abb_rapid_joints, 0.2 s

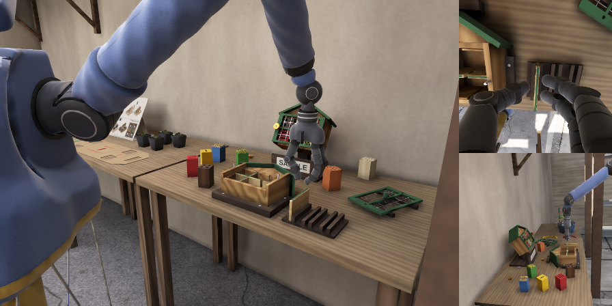R joints 26 134 -56 119 -52 23 -141, 286 -807 134, 1 0 -100, -54 -84 0, 19, tips 0 -21 177, 15 20 178, -15 20 178. Torso joints 590. Base. Camera -648 -688 480, 95 12 -28, 13 -99 -1
MoveAbsJ [26.1,133.5,-56.3,118.8,-52.0,22.8,-141.0], vmax, fine, tool0;
g_MoveTo 18.8;
Set_thumb [0.0,-21.2,176.9];
Set_index [15.2,20.3,178.3];
Set_middle [-15.2,20.0,178.1];
Set_torso [589.9];
Set_base [0.0,0.0,0.0];

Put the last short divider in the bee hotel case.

MoveAbsJ [25.3,132.2,-57.0,118.3,-51.7,21.6,-141.3], vmax, fine, tool0;
g_MoveTo 18.7;
Set_thumb [0.0,-20.8,176.9];
Set_index [15.2,20.0,178.2];
Set_base [-0.1,0.0,0.0];
